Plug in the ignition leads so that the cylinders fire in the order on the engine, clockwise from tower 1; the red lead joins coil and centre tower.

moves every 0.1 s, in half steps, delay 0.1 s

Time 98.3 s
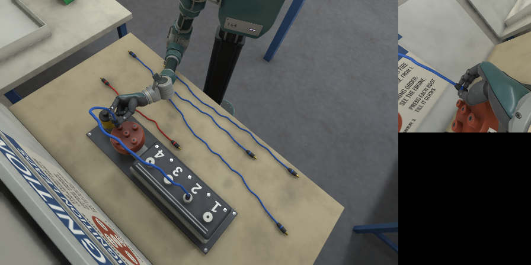C564 R450692347471507405404496529009t516534624i524558625m507558625r490543556l478542551e501707464

hold
hold
hold
hold
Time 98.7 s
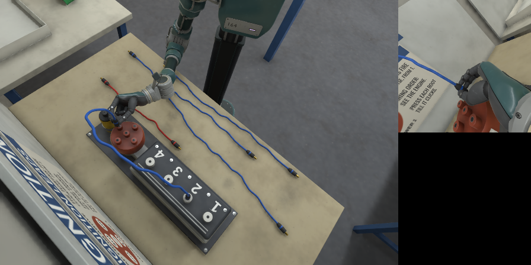C564 R450691347471507405404496529009t516534624i524558625m507558625r490543556l478542551e501707464

hold
hold
hold
hold
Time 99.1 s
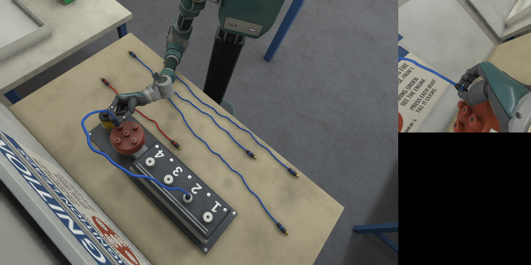C564 R450691347471507405404496529009t516534624i524558625m507558625r490543556l478542551e501707464

hold
hold
hold
hold
